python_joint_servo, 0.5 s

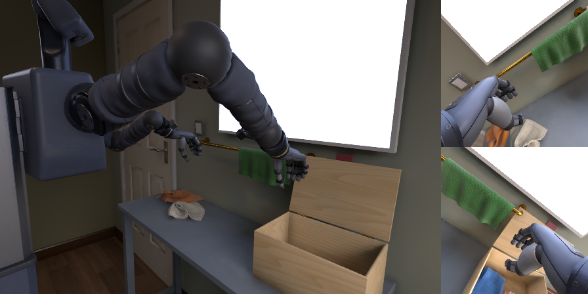R joints 21 107 -44 112 53 -16 56, 488 -496 289, 28 4 -96, 96 -10 28, 36, tips 15 21 125, 21 72 126, 4 72 125, -13 72 122, -27 74 109. L joints 61 11 -72 116 13 -98 74, 498 -75 306, 29 -12 -95, -94 13 -31, 42, tips 15 -20 124, 21 -76 125, 4 -78 125, -13 -77 122, -27 -79 109. Torso joints 800. Camera -224 -815 506, 77 62 -15, 63 -77 1
right.servo_j([0.364, 1.861, -0.769, 1.960, 0.928, -0.273, 0.975])
right.gripper.move(0.036)
right.move_thumb(0.015, 0.021, 0.125)
right.move_index(0.021, 0.072, 0.126)
right.move_middle(0.004, 0.072, 0.125)
right.move_ring(-0.013, 0.072, 0.122)
right.move_little(-0.027, 0.074, 0.109)
left.servo_j([1.067, 0.187, -1.255, 2.029, 0.221, -1.709, 1.288])
left.gripper.move(0.042)
left.move_thumb(0.015, -0.020, 0.124)
left.move_index(0.021, -0.076, 0.125)
left.move_middle(0.004, -0.078, 0.125)
left.move_ring(-0.013, -0.077, 0.122)
left.move_little(-0.027, -0.079, 0.109)
torso.move(0.800)

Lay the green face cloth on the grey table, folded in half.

right.servo_j([0.514, 1.861, -0.779, 2.063, 0.829, -0.359, 1.106])
right.gripper.move(0.035)
right.move_thumb(0.015, 0.022, 0.125)
right.move_ring(-0.013, 0.073, 0.122)
right.move_little(-0.027, 0.075, 0.109)
left.servo_j([1.194, -0.020, -1.275, 1.797, 0.187, -1.649, 1.315])
left.gripper.move(0.036)
left.move_thumb(0.015, -0.022, 0.124)
left.move_index(0.021, -0.074, 0.125)
left.move_middle(0.004, -0.074, 0.125)
left.move_ring(-0.013, -0.074, 0.122)
left.move_little(-0.027, -0.076, 0.109)
